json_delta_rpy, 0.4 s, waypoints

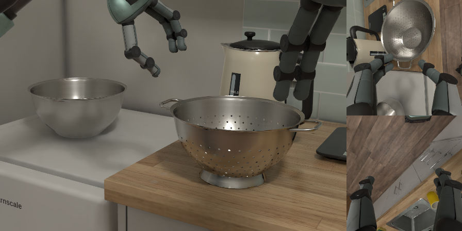R 657 -238 1162, 0 0 -100, 0 100 0, 126, tips 0 -75 146, 12 74 147, -12 74 147. L 627 237 1134, 57 3 -82, -69 -52 -50, 53, tips 0 39 146, 12 -31 147, -12 -31 147. Camera 401 -628 1271, 26 93 -27, 96 -26 2

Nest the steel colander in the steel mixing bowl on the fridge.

{"right": {"position": {"x": 0.7, "y": 0.3, "z": -0.2}, "rotation": {"roll": 0.0, "pitch": -0.1, "yaw": 0.0}}, "left": {"position": {"x": -16.2, "y": -8.8, "z": -25.0}, "rotation": {"roll": 12.5, "pitch": -8.1, "yaw": -21.0}, "grip": 0.30, "thumb": {"thumb_x": 0.0, "thumb_y": -10.1, "thumb_z": -0.1}, "index": {"index_x": 0.0, "index_y": 2.9, "index_z": 0.0}, "middle": {"middle_x": 0.0, "middle_y": 2.9, "middle_z": 0.0}}}
